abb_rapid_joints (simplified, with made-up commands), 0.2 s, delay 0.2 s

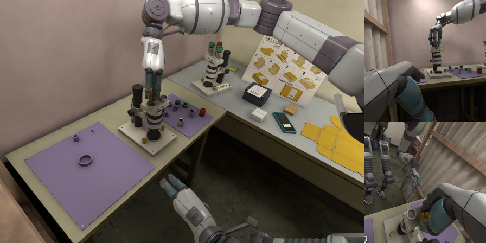R joints 125 50 -97 94 130 -75 -76, 692 -179 232, 2 2 -100, -40 92 1, 28, tips 22 34 154, 34 82 155, 9 83 154. L joints 1 12 -12 141 28 -42 9, 458 18 31, 32 -60 -73, -89 9 -46, 119, tips 21 14 152, 30 -130 154, 6 -130 154. Torso joints 420. Base. Camera 402 366 636, 22 -72 -65, -91 -39 13
T_ROB_R: MoveAbsJ [124.6,50.3,-96.6,93.6,129.9,-75.3,-76.3], v10, fine, tool0;
T_ROB_R: g_MoveTo 28.3;
T_ROB_R: Set_thumb [21.8,33.6,153.6];
T_ROB_R: Set_index [33.8,81.9,154.9];
T_ROB_R: Set_middle [8.6,82.6,154.4];
T_ROB_L: MoveAbsJ [0.7,12.2,-11.6,141.0,28.4,-42.3,9.4], v10, fine, tool0;
T_ROB_L: g_MoveTo 119.0;
T_ROB_L: Set_thumb [21.4,13.5,151.9];
T_ROB_L: Set_index [29.9,-129.7,153.6];
T_ROB_L: Set_middle [5.8,-130.2,154.5];
Set_torso [420.4];
Set_base [0.0,0.0,0.0];

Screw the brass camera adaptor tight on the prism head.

T_ROB_R: MoveAbsJ [124.9,50.3,-96.7,93.9,129.4,-75.1,-75.4], v10, fine, tool0;
T_ROB_R: g_MoveTo 16.4;
T_ROB_R: Set_thumb [21.3,40.6,153.6];
T_ROB_R: Set_index [33.8,74.9,154.9];
T_ROB_R: Set_middle [8.6,78.1,154.4];
T_ROB_L: MoveAbsJ [0.7,12.2,-11.6,141.0,28.4,-42.2,9.3], v10, fine, tool0;
T_ROB_L: Set_thumb [21.3,13.5,151.9];
T_ROB_L: Set_index [30.0,-129.6,153.6];
T_ROB_L: Set_middle [5.8,-130.1,154.5];
Set_base [0.1,0.1,0.0];
